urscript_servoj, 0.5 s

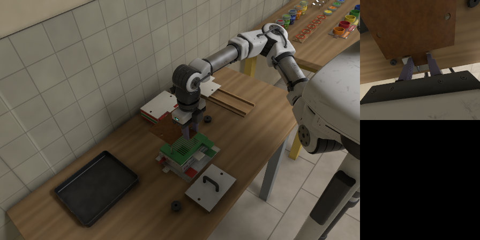R joints 29 105 -78 123 -70 92 -95, 554 221 184, -1 0 -100, 19 -98 0, 35. Torso joints 665. Base. Camera 52 582 856, 60 -39 -70, -60 -80 -7
servoj([0.5135, 1.8348, -1.3586, 2.1513, -1.2279, 1.5974, -1.6602])
rq_move(174)
set_torso([0.665])
set_base([0.000, 0.000, 0.0000])

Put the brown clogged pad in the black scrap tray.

servoj([0.1547, 1.8311, -1.4933, 1.8116, -1.2947, 1.5812, -1.6711])
rq_move(192)
set_base([0.000, 0.000, 0.0002])
